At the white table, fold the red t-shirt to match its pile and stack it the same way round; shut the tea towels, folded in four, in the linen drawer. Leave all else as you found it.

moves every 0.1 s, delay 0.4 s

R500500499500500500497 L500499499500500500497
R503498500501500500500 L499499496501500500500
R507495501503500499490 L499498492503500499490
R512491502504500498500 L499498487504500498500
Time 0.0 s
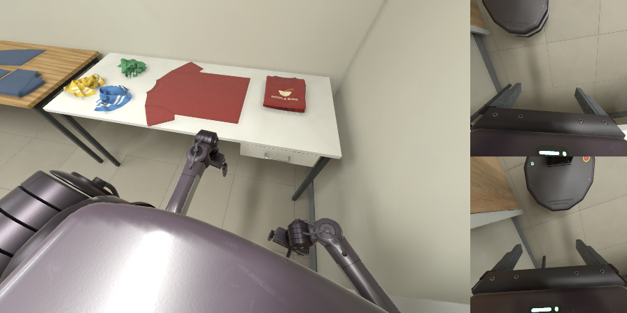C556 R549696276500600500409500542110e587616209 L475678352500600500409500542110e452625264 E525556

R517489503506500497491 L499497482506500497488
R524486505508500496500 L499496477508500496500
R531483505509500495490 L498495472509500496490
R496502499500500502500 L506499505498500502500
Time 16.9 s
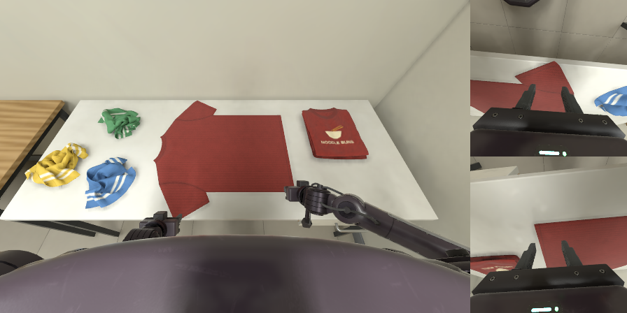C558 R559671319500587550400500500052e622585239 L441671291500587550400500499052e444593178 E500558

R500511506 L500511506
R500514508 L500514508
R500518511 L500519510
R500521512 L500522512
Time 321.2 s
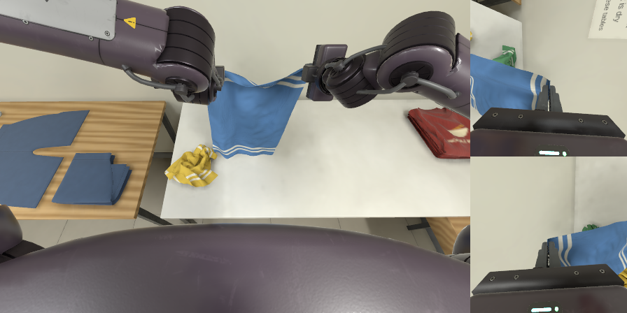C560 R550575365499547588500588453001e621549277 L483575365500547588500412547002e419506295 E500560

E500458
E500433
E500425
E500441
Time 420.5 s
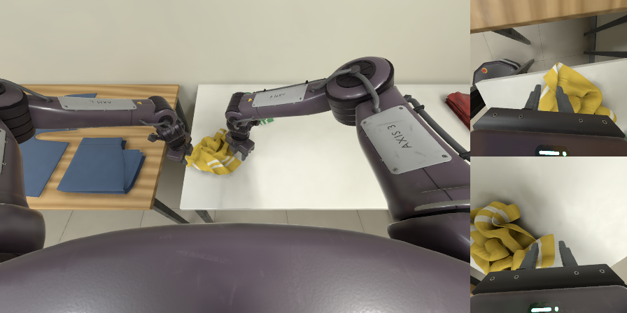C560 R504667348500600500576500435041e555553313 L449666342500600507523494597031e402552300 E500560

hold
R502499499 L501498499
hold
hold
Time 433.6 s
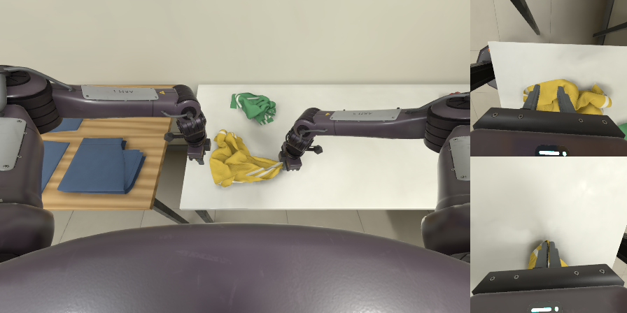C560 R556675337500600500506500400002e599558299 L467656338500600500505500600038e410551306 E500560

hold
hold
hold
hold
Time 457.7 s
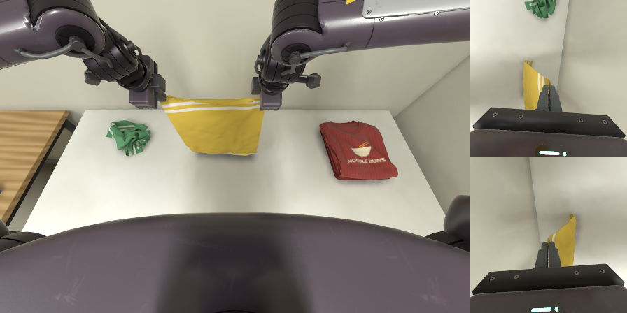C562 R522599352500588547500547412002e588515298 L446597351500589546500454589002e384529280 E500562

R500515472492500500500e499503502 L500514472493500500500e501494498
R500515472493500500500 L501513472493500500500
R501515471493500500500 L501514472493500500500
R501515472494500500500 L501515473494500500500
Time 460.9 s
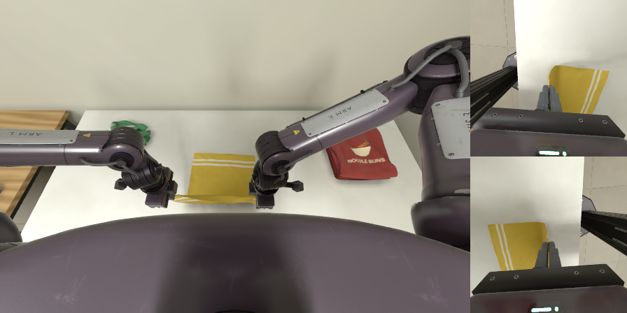C562 R522654292500600500500500400002e582546310 L446651292500600500500500600002e381548279 E500562

hold
R501501503 L501502502
R501503506 L501504506
R501506510e498499501 L501506511
R501508513 L502507515
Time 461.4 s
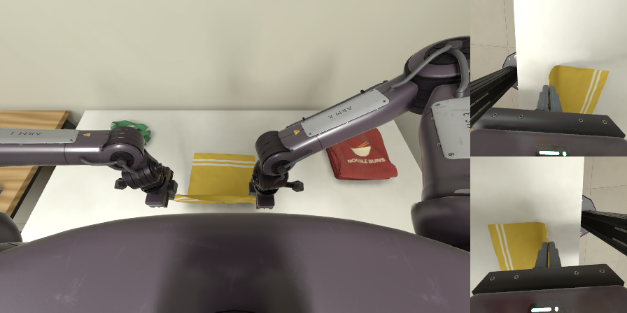C562 R522654292500600500500500400002e582546310 L446651292500600500500500600002e381548280 E500562

R501510517 L502510519
R502513519 L501513522
R502514520499500500500 L502515522499500500500
R501515519 L502516521
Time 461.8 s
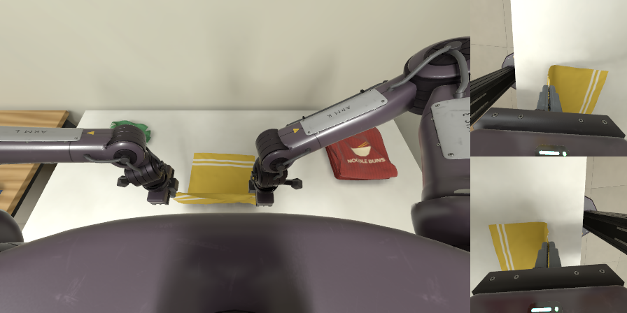C562 R522656295500600500500500400002e582546310 L446653295500600500500500600002e382548281 E500562

R501516518499500500500e498513500 L502517521499500500500
R501516518e500517499 L501517520499500500500
R501516518499500500500e499516499 L502517520499500500500e515505516
R501516518 L502516520499500500500
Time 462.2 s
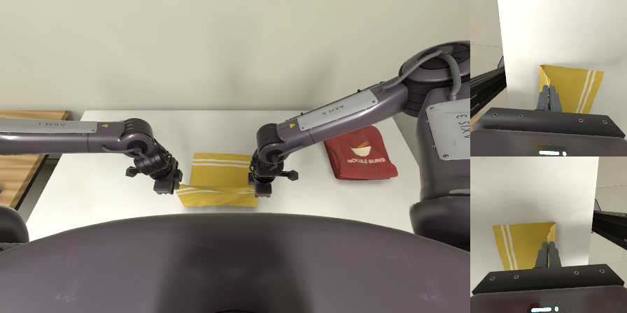C562 R522661303500600499500499400002e582548310 L446658305500600499500501600002e386550286 E500562

R501516518499500500500 L502516521499500500500
R501516517499500500500 L501517519
R501513515499500500500 L501515517499500500500
R501511512 L501512514
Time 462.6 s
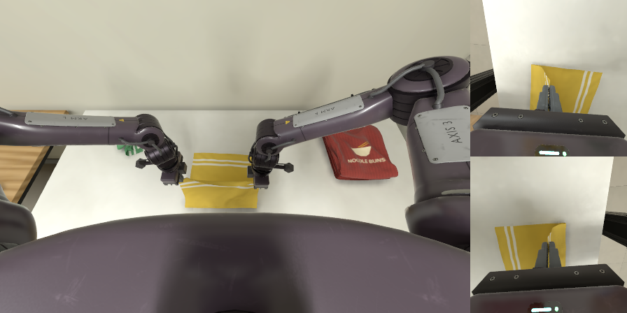C562 R522668312500600497500497400002e581554310 L447666314500600497500503600002e391553292 E500562

R501508509 L501508511
R501505506 L501505506
R501502502 L501502502
Re500506499
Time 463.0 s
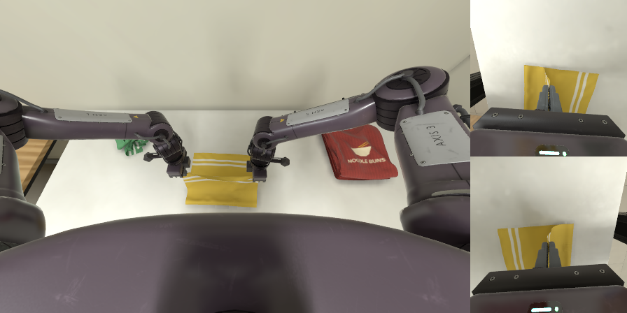C562 R522676319501600495500495400002e578559310 L447674323500600495500505600002e397557297 E500562

hold
hold
hold
hold
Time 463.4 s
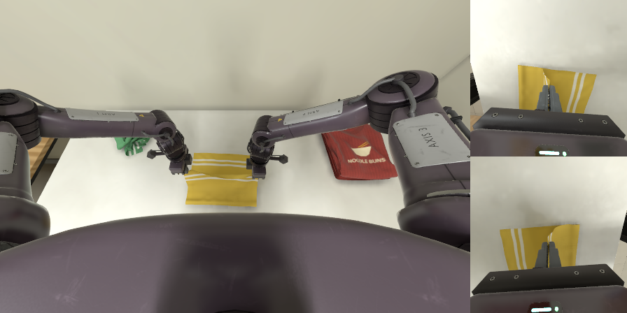C562 R522678323500600495500495400002e577560310 L447677327500600495500505600002e400559298 E500562

hold
L500498499
Re501502501 Le501501501
R501498499499500500500e502504501 Le501504501
R501498499e503505501 Le499507500
Re503505500 Le498508500
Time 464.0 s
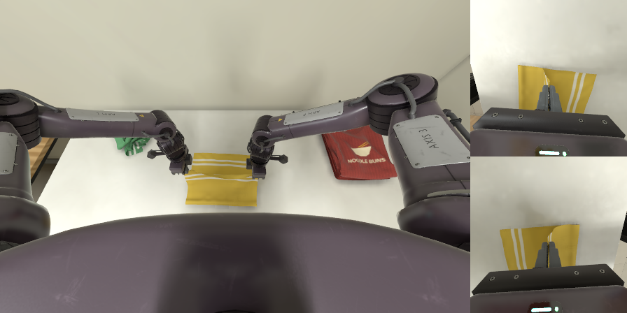C562 R522678323500600496500496400002e577561310 L447677327500600495500505600002e400559298 E500562

Re504507500 Le498509499
Re504507500 L501498499e498509499
Re504508500 Le498510499
Re504508500 Le497510498
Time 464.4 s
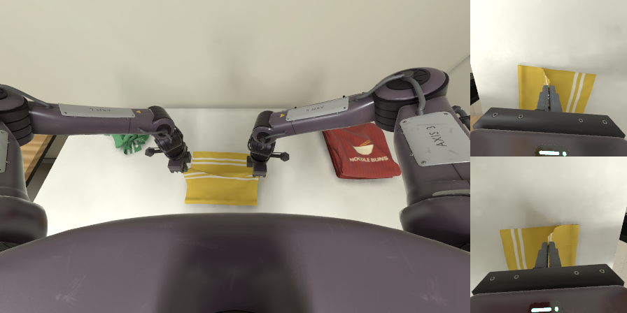C562 R523673323500600495500495400002e578557310 L447672327500600495500505600002e399555298 E500562

Re504509499 Le497512499
Re504509499 Le498512499
Re504508499 Le499510499
Re504508499 Le498510499
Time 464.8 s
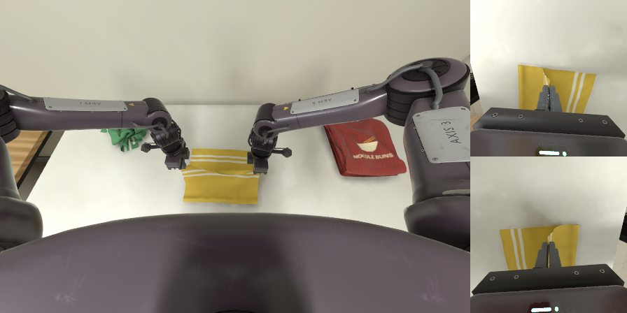C562 R522665323500600495500495400002e581553310 L447664327500600495500505600002e397551297 E500562

Re503509499 L501500499499500500500e499512499
Re503508499 Le499511499
R500500499e502507499 Le500509500
R500500499 L500499499
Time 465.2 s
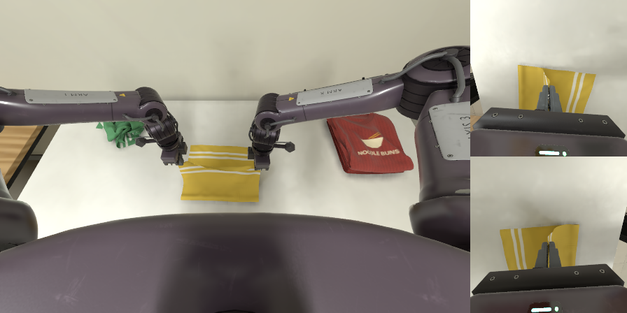C562 R522657323500600495500495400002e583548309 L447655327500600495500505600002e394547295 E500562

Re501504500 Le500505500
R501501499
hold
hold
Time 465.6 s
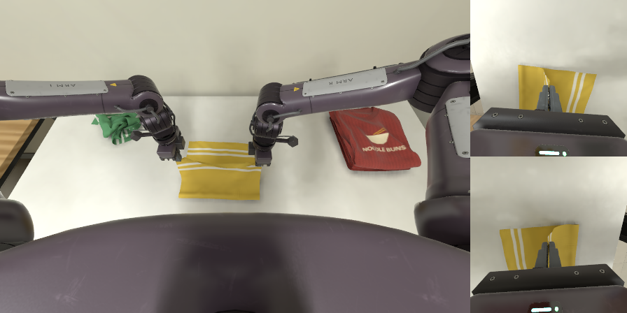C562 R522649323500600495500495400002e584544309 L447648327500600495500505600002e393544294 E500562

hold
hold
hold
hold
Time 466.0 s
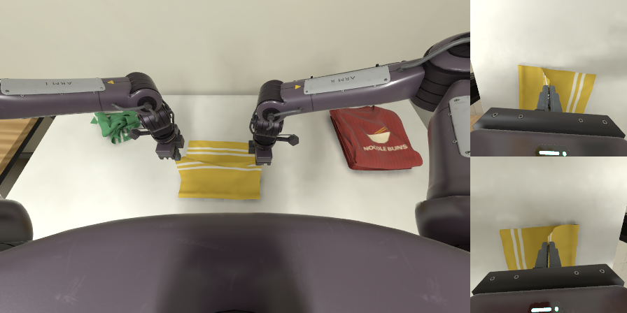C562 R522648323500600495500495400002e585544309 L447646327500600494500506600002e393543293 E500562

R501501501 L501502501
R501504504 L501505505
R501507508 L501507509
R501509511 L501509511
R501512513499500501500 L501513514
R500514515 L501515517499500500500
R501514516 L501515519
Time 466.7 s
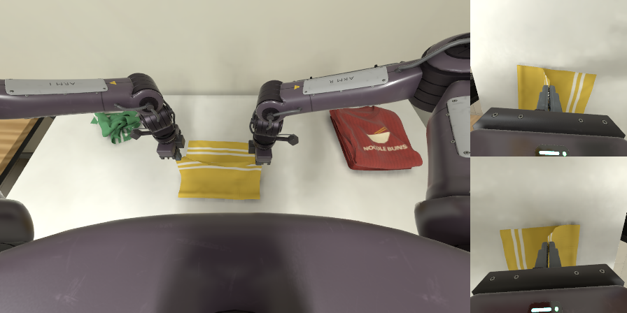C562 R522649324501600495500495400002e584544309 L447648328500600494500506600002e393544294 E500562

R501514516500500500500 L502515519
R501514516 L502515518500500501500
R501514516499500500500 L501514518
R501514516 L501515518499500500500
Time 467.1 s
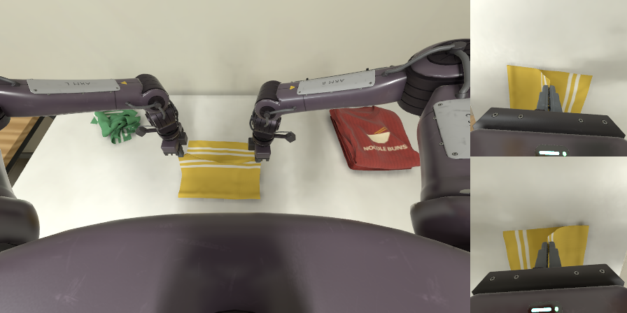C562 R523654330500600493500493400002e582547310 L447653335500600493500507600002e398547298 E500562

R501514516 L501515518
R501514517 L502515518
R501514517499501500500 L502514518500500500500
R501514516 L501515518
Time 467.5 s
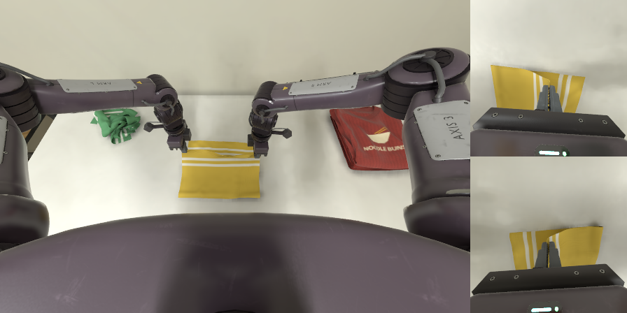C562 R523661338500600492500492400002e577551311 L448660343500600492500508600002e405551303 E500562

R501513515 L501515518499500500500
R501512513500500501500 L501512516
R500510511 L502509512
R500507508500500500500 L501507509
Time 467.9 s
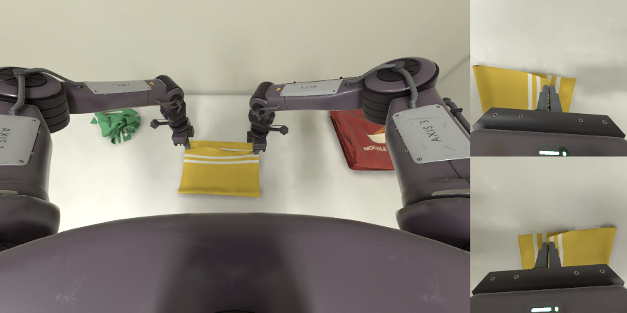C562 R523668346500600491499491400002e571556312 L448667352500600491501509600002e413556307 E500562

R501504505 L500505505
L500501502
R501500499
hold
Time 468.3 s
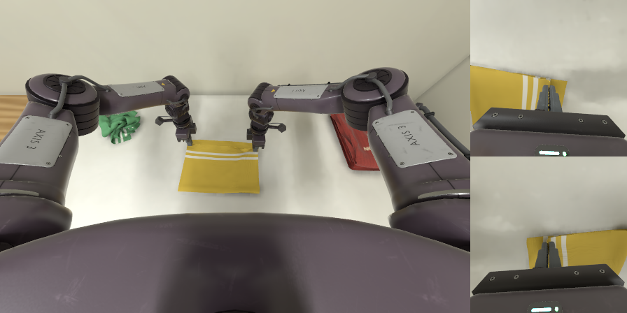C562 R523673352499600490499490400002e565561312 L449673359500599490501510599002e423562309 E500562

hold
hold
hold
L499500498
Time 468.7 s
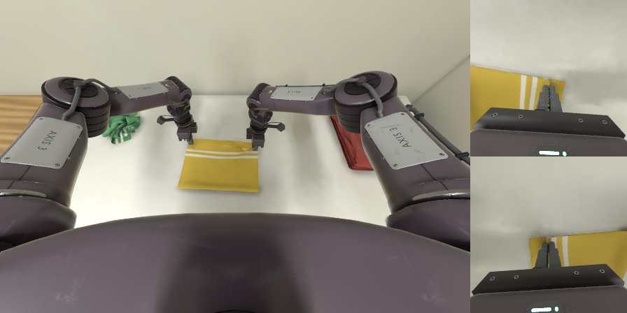C562 R523675354500600490499490400002e562562312 L449675361500600490501510600002e426563310 E500562

L499500497
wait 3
R501497498 L500496498
R501494498 L500493498
R500490498e498494502 L500490498
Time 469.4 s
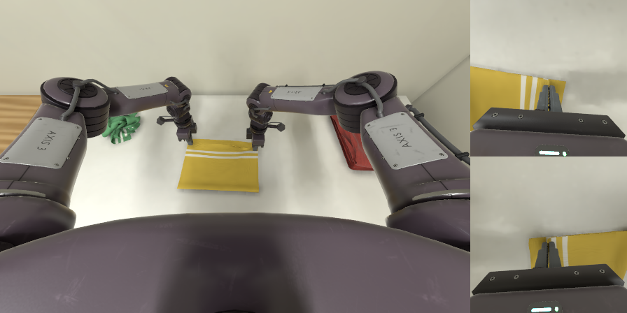C562 R523675354500600490499490400002e562562312 L448675361500600490501510600002e425563310 E500562

R500487497e499491502 L501487499e503492503
R501484497 L500484499
R502483497 L500481499
R501482498 L500481500
R500482499 L501482501
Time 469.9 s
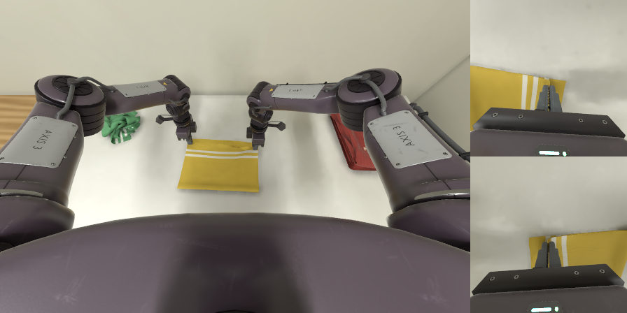C562 R523672353500600490499490400002e563560312 L448673361500600490501510600002e424562309 E500562

R501489501499500500500 L500490503
R500499503 L500498506
R500508504 L500508506
R500514503 L501514505
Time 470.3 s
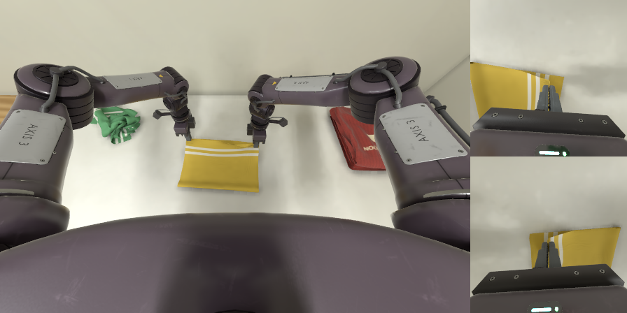C562 R523666353499600491499491400002e566555313 L448665362500600490501510600002e422556310 E500562

R501517502 L500517503
R501517502 L501516502
R501514501 L500514500
R500511500 L500512499
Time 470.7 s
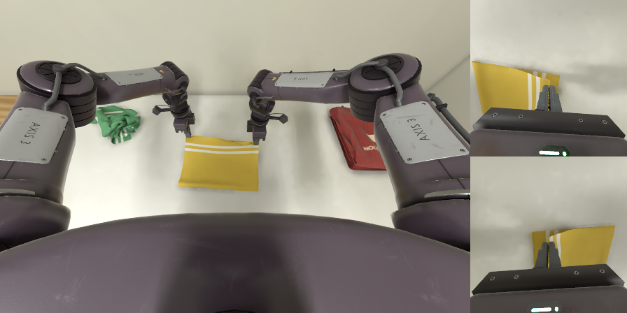C562 R523664355499599490499490401002e565555313 L448665364500600490501510600002e424557311 E500562

R501508500 L500509499
R501506499 L500505499
L500502498
R500500498
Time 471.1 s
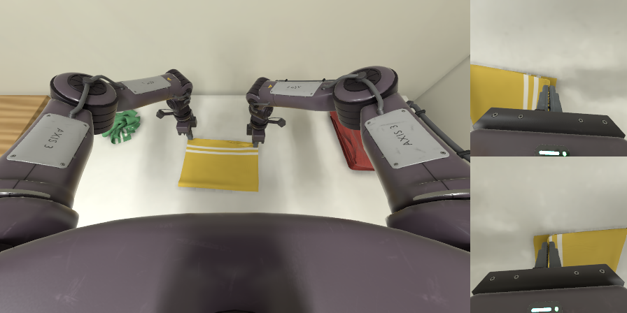C562 R523672356500599489499489401002e561561312 L448672366500599490501510599002e430563311 E500562

hold
hold
hold
hold
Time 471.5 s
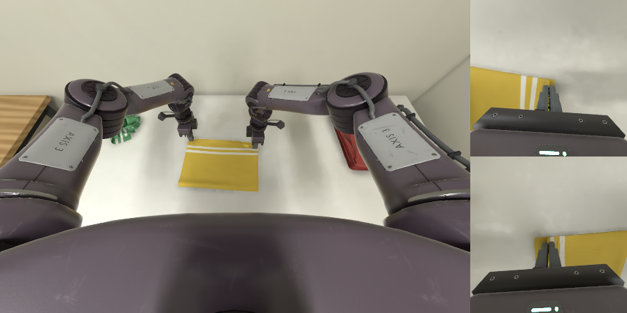C562 R523675356499599489499489401002e559563312 L448675366500600490501510600002e432565311 E500562

R501499500500500500509 L500499499500499501510
R501499501501500500519 L500499501500499500520
R501500503502500500500 L501499502502500500500
R501499504504500500523 L500499502504501500519
R500499504505500500500 L500499502504500500500
